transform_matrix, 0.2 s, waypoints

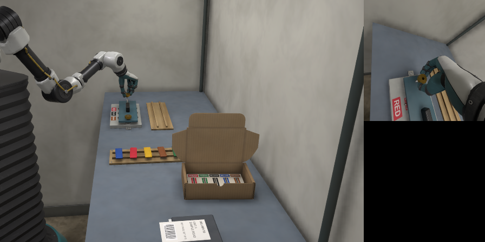R 590 -281 80, 3 0 -100, 100 -3 3, 24, tips 15 27 124, 23 66 125, 7 66 125, -10 42 58, -22 41 53. Base. Camera -860 -1353 652, 82 43 -37, 47 -88 3
matrix: 0.033 0.999 0.026 0.590 0.999 -0.034 0.003 -0.281 0.004 0.026 -1.000 0.080; gripper: 0.024; thumb: 0.015 0.027 0.124; index: 0.023 0.066 0.125; middle: 0.007 0.066 0.125; ring: -0.010 0.042 0.058; little: -0.022 0.041 0.053
base: 0.000 0.000 0.000

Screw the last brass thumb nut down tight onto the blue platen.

matrix: 0.034 0.999 0.032 0.590 0.999 -0.034 0.002 -0.282 0.004 0.032 -0.999 0.070; gripper: 0.009; thumb: 0.016 0.036 0.122; index: 0.023 0.062 0.124; middle: 0.007 0.063 0.124; ring: -0.010 0.041 0.060; little: -0.022 0.040 0.054
